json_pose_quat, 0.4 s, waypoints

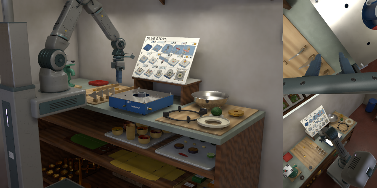R 484 -55 142, -1 -1 -100, -52 -86 1, 42. Base. Camera -855 -1404 508, 73 64 -23, 66 -75 0
{"arm": {"position": [0.484, -0.055, 0.142], "rotation": [0.005, 0.963, -0.268, -0.005], "gripper": 0.042}, "base": [0.000, 0.000, 0.000]}

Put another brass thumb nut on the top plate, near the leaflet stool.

{"arm": {"position": [0.547, 0.048, 0.138], "rotation": [0.001, 0.998, 0.055, -0.005]}}
